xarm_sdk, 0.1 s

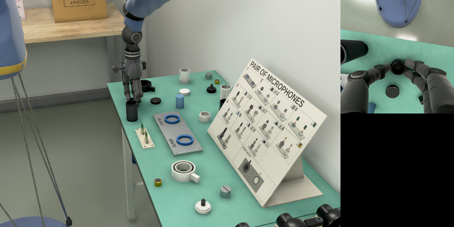R 551 16 829, -1 0 -100, 0 100 0, 34, tips 0 -28 177, 15 29 178, -15 28 178. Base. Camera 138 -1417 1576, 32 82 -48, 93 -37 0
arm.set_servo_cartesian([551.4, 15.6, 829.2, 179.7, -0.6, 180.0])
arm.set_gripper_position(192)
arm.move_thumb(0.0, -28.5, 176.8)
arm.move_index(15.2, 28.8, 178.2)
arm.move_middle(-15.2, 28.1, 178.3)
base.move(0.0, 0.0, 0.0)

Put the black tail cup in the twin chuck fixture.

arm.set_servo_cartesian([551.6, 15.9, 832.1, 179.7, -0.7, 180.0])
arm.set_gripper_position(108)
arm.move_thumb(0.0, -19.8, 174.3)
arm.move_index(15.2, 21.1, 176.4)
arm.move_middle(-15.2, 22.0, 176.5)
